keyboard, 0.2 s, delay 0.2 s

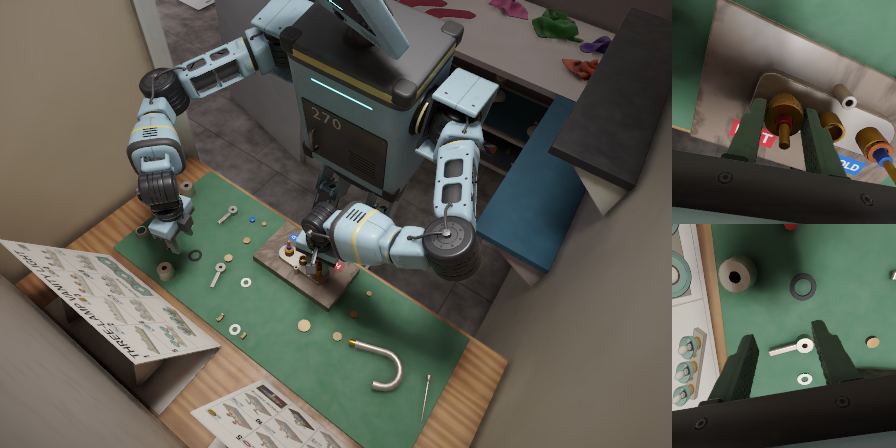R -334 915 581, 0 100 0, 32 0 95, 50. L 20 970 548, -1 100 0, -90 -1 43, 33. Base. Camera 1058, 6 81 58, 100 -7 0

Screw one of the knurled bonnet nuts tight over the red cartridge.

L> e17 x9
